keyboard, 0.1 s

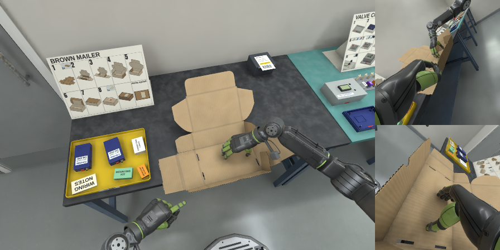R 208 831 376, 0 100 0, -100 0 -10, 84, tips 15 -3 124, 21 96 125, 4 96 125, -12 97 122, -28 97 106. L -69 785 132, 30 91 29, -65 41 -63, 0, tips 34 -80 94, 28 -109 123, 5 -39 69, -10 -36 65, -24 -35 62. Base. Camera 848, -1 84 54, 100 1 0

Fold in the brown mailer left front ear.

R> z4 L> thumb 0 1 1 middle 0 0 -2 ring 0 -1 -2 little 1 -1 -1
